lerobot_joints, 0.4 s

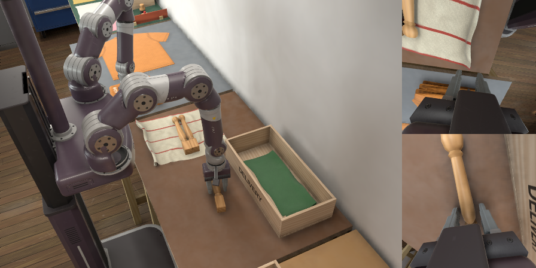R joints 1 52 31 93 1 5 -79, 403 -192 821, -1 0 -100, 98 -22 -1, 47. L joints 41 47 14 137 1 -18 -132, 226 336 891, -1 0 -100, -100 1 1, 35. Torso joints 806. Base. Camera 64 -1060 1923, 24 71 -66, 93 -37 -6
{"right_j1.pos": 0.6, "right_j2.pos": 51.9, "right_j3.pos": 30.9, "right_j4.pos": 92.8, "right_j5.pos": 1.0, "right_j6.pos": 4.6, "right_j7.pos": -78.9, "right_grip.pos": 51, "left_j1.pos": 41.5, "left_j2.pos": 47.2, "left_j3.pos": 13.8, "left_j4.pos": 136.9, "left_j5.pos": 0.7, "left_j6.pos": -17.8, "left_j7.pos": -132.4, "left_grip.pos": 37, "t1.pos": 805.9, "forward.pos": 0.0, "left.pos": 0.0, "turn_left.pos": 0.0}

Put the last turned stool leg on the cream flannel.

{"right_j1.pos": 0.6, "right_j2.pos": 51.8, "right_j3.pos": 31.3, "right_j4.pos": 92.9, "right_j5.pos": 0.9, "right_j6.pos": 3.6, "right_j7.pos": -78.7, "right_grip.pos": 8, "left_j1.pos": 41.4, "left_j2.pos": 47.2, "left_j3.pos": 13.8, "left_j4.pos": 136.9, "left_j5.pos": 0.8, "left_j6.pos": -17.7, "left_j7.pos": -132.5, "left_grip.pos": 37, "t1.pos": 805.9, "forward.pos": 0.2, "left.pos": 0.0, "turn_left.pos": 0.0}
